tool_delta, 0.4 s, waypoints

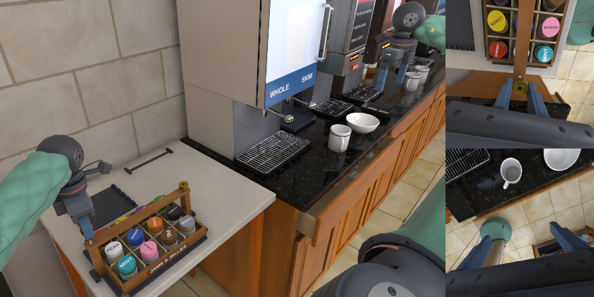R 559 386 1012, 0 100 0, 82 0 58, 110. L -336 552 528, 0 100 0, 61 0 -80, 28. Base. Camera 717, -1 53 85, 100 2 0

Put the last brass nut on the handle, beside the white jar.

R500500502500500500500 L499500533500500500473 B500500500
